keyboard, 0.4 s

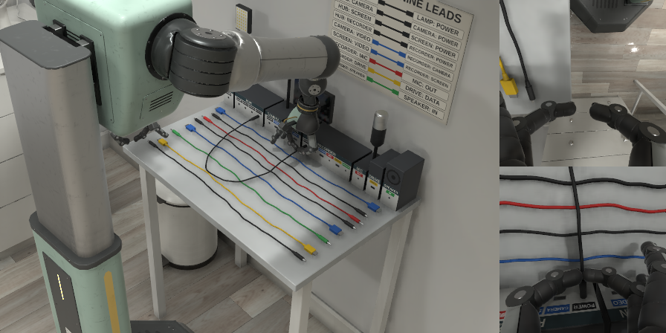R 166 1125 1545, -11 99 2, -69 -9 72, 0, tips 0 -10 130, 23 78 145, 0 7 132, -23 78 145. L -315 1094 1530, -18 98 5, -76 -11 -64, 15, tips 0 17 129, 23 -101 130, 0 -15 131, -23 -101 131. Base. Camera 1156, 1 61 79, 100 -2 0

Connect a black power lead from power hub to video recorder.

R> z16 thumb 0 -16 5 index 0 17 -11 middle 0 20 8 ring 0 17 -11
